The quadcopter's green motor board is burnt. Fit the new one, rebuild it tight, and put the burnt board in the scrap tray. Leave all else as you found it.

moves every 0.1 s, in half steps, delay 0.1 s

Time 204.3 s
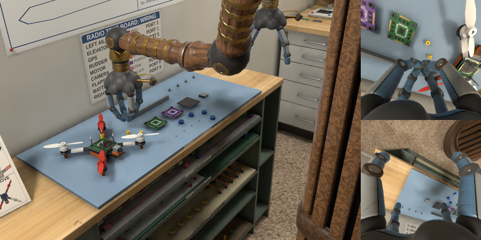C529 R581635619500600500417500444195t500390679i609500679m500609679r391500679e670576565 L448668556501600499548499412006t500513678i513500679m500487678r487500679e530590492

L502534500t500494497i491500495m500508496r509500495
L500522496t500498499i497500498m500503498r503500498
L500512496502500500500t500501500i501500500m500499500r499500500
Lt500501500i501500500m500499500r499500500
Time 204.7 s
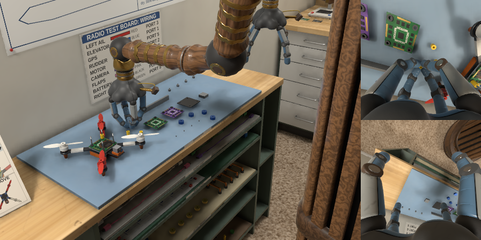C529 R581635619500600500417500444195t500390679i609500679m500609679r391500679e670576565 L449676558501600499543499410007t500513679i513500679m500486679r487500679e528590492

Lt500502500i502500500m500498500r498500500
Lt500502500i502500500m500498500r498500500
Lt500506500i506500500m500495500r494500500
hold
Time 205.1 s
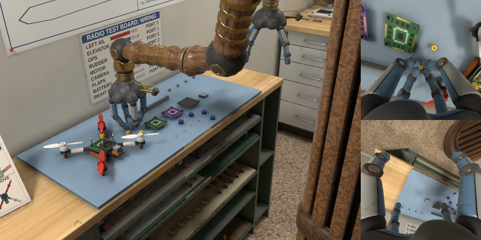C529 R581635619500600500417500444195t500390679i609500679m500609679r391500679e670576565 L449677558500600500543500410012t500516679i516500679m500484679r484500679e528590491

Lm500496500
hold
hold
L500494496
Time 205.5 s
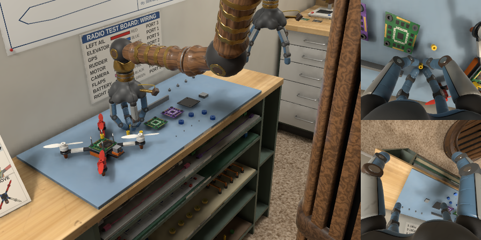C529 R581635619500600500417500444195t500390679i609500679m500609679r391500679e670576565 L449677558500600500543500410021t500520679i520500679m500480679r479500679e528590491

L500486496
L500478498
L498468496500502500500t500499500i498500499m500502500r502500499
L495454489500508500500t500496498i493500497m500506497r507500497
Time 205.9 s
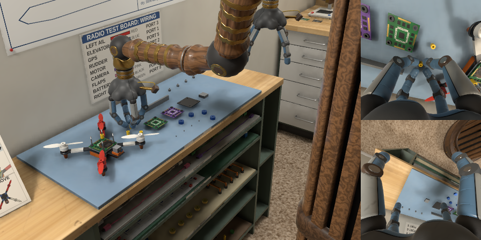C529 R581635619500600500417500444195t500390679i609500679m500609679r391500679e670576565 L449674558500600500543500410022t500520679i521500679m500479679r479500679e529590491

L488448477500516500500t500499499i498500499m500501499r502500499e502498502
L474450457500526500500t500500501i501500501m500500501r500500501
L462456438500536500500m500498502
L453456425500548498500m500499501
